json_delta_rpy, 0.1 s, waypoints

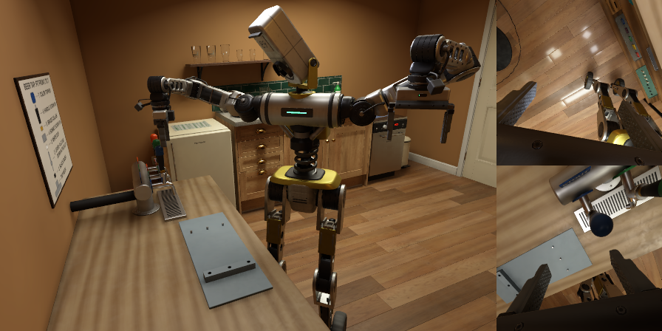R 289 -465 344, 1 0 -100, -86 -51 0, 80. L 330 374 423, 0 0 -100, 0 -100 0, 110. Base. Camera 1198 307 641, -85 -40 -34, -41 91 -5

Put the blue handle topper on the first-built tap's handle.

{"right": {"position": {"x": 19.4, "y": 19.4, "z": -11.3}, "rotation": {"roll": 0.3, "pitch": 0.0, "yaw": -0.1}, "grip": 0.77}, "left": {"position": {"x": 0.3, "y": -0.7, "z": 0.1}}}
